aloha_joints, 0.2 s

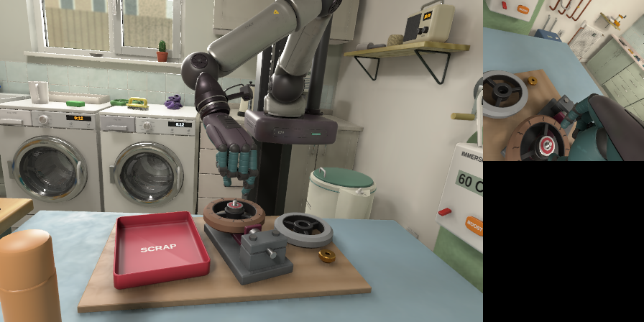R joints 6 52 -48 93 -93 -70 62, 538 -227 125, 4 2 -100, 87 49 4, 25, tips 15 19 124, 15 74 125, 6 44 74, -10 40 66, -22 39 60. Torso joints 632. Camera 1079 -318 330, -95 17 -28, 16 99 7
[0.105, 0.902, -0.837, 1.618, -1.632, -1.215, 1.075, 0.26, 0.015, 0.019, 0.124, 0.015, 0.074, 0.125, 0.006, 0.044, 0.074, -0.010, 0.040, 0.066, -0.022, 0.039, 0.060, 0.632]

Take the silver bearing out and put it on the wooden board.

[0.097, 0.917, -0.825, 1.653, -1.577, -1.159, 1.078, 0.26, 0.015, 0.020, 0.124, 0.015, 0.074, 0.125, 0.006, 0.044, 0.074, -0.010, 0.040, 0.067, -0.021, 0.039, 0.060, 0.632]
